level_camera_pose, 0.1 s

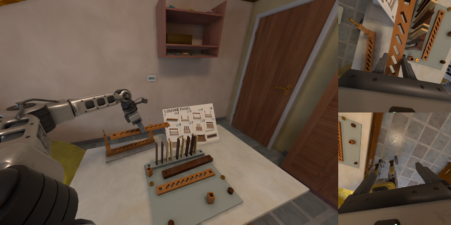R 347 172 -13, 0 100 0, 78 0 -63, 110. L -150 347 535, 32 94 13, 40 -1 -92, 38. Base. Head 39 25. Camera 583, 0 42 91, 100 0 0
R587543247500600500578500437110 L463587384532594513540499408038 B500500500 E500500

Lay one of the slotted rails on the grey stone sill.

L453584392532594514542499409030
